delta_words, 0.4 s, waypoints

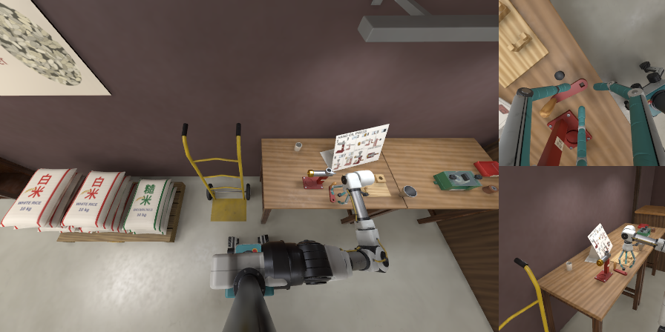R 588 1075 362, 2 100 0, -91 2 -42, 54, tips 0 -34 200, 29 17 199, -29 16 199. Base. Camera 1166, -1 87 49, 100 1 0

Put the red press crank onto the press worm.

R down 79 away 4 tipright 1 open 2t500499500i501501500m499500500 B500500500
